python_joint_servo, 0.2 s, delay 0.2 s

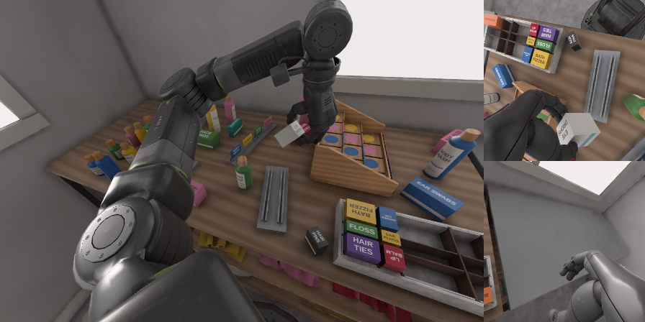R joints 101 58 -57 103 -114 105 -127, 514 -340 282, 0 1 -100, 94 -34 -1, 56, tips 15 11 124, 24 82 125, 6 82 125, -10 40 66, -21 39 59. L joints 107 55 -75 106 96 -107 -42, 442 303 213, 12 62 -78, -2 79 62, 36, tips 15 -21 124, 23 -72 125, 6 -72 125, -10 -43 56, -22 -42 51. Torso joints 209. Base. Head 52 40. Camera 109 67 497, 39 60 -70, 78 -62 -10
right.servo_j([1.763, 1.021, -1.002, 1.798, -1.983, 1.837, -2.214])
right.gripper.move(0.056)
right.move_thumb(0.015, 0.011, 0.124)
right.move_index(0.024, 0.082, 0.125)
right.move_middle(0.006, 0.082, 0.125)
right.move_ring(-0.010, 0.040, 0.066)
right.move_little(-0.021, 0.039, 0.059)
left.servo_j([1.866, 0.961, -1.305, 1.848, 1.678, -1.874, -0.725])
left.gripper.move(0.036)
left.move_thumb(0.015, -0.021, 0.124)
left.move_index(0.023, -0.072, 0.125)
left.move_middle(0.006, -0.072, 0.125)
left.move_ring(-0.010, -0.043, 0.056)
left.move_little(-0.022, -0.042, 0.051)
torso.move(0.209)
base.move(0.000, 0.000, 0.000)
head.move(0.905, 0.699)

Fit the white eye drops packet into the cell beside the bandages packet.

right.servo_j([1.762, 1.021, -1.002, 1.798, -1.983, 1.836, -2.214])
right.move_little(-0.022, 0.039, 0.059)
left.servo_j([1.821, 0.873, -1.254, 1.902, 1.840, -1.673, -0.737])
left.gripper.move(0.021)
left.move_thumb(0.016, -0.030, 0.122)
left.move_index(0.023, -0.066, 0.124)
left.move_middle(0.006, -0.068, 0.124)
left.move_ring(-0.011, -0.043, 0.055)
left.move_little(-0.021, -0.041, 0.052)
head.move(0.903, 0.699)
